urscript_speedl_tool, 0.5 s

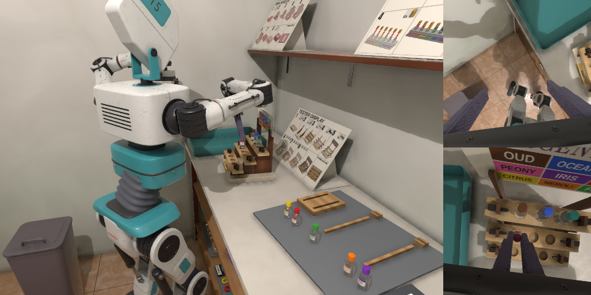R 97 438 1308, 25 97 4, 14 0 -99, 17. L -294 291 1369, 0 100 0, 99 0 -15, 128. Base. Camera 1407, 0 36 93, 100 1 0

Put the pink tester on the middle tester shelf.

speedl(in_tool([-0.004, 0.000, 0.024, 0.00, 0.00, 0.00]), a=5) # right
rq_move(254) # right
speedl(in_tool([0.000, 0.000, 0.000, 0.00, 0.00, 0.00]), a=5) # left
rq_move(0) # left
set_base([0.000, 0.000, 0.000])
